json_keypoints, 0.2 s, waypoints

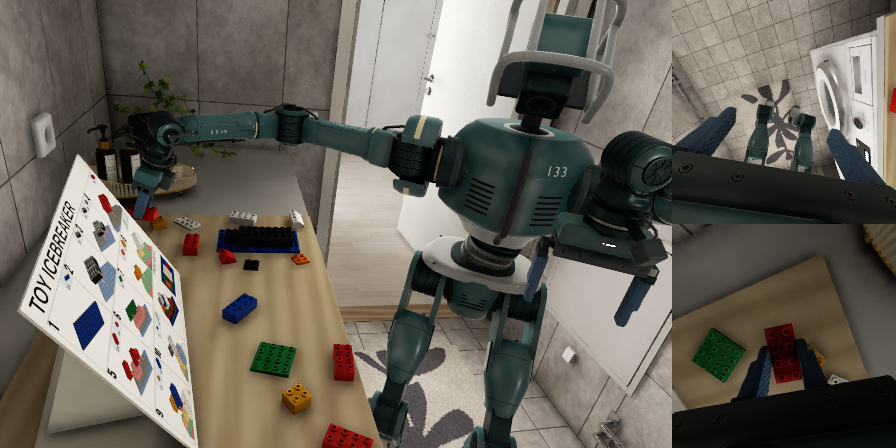R 267 -789 71, 10 -30 -95, -94 -34 0, 30. L 438 79 222, 0 0 -100, 0 -100 0, 110. Base. Camera 1032 -122 562, -86 -23 -45, -31 94 12
{"right": {"points": [255.0, -752.9, 185.1, 291.1, -780.1, 71.1, 243.8, -797.3, 71.4]}, "left": {"points": [438.0, 78.6, 342.3, 438.1, 13.6, 222.3, 438.0, 143.6, 222.3]}, "base": [0.0, 0.0, 0.000]}

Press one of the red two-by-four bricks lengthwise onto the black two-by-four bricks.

{"right": {"points": [235.5, -705.8, 198.2, 268.3, -732.5, 83.9, 228.8, -747.8, 84.0]}, "left": {"points": [437.8, 78.8, 342.4, 438.0, 13.8, 222.4, 438.0, 143.8, 222.4]}}
